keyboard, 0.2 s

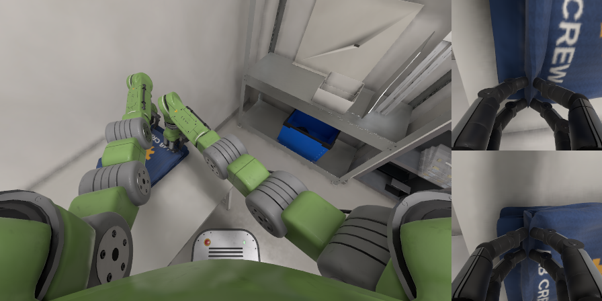R -242 653 427, -18 98 -8, -60 -17 -79, 0, tips 18 -4 146, 18 11 145, -18 9 146, -18 -7 147. L -400 657 559, -20 98 -6, -59 -17 -79, 3, tips 18 14 145, 18 -4 147, -18 -5 147, -18 11 148. Base. Head 0 58. Camera 719, 0 85 53, 100 0 0

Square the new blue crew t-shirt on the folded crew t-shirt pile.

R> d2 w4 i1 L> d2 r1 w4 i1 x3
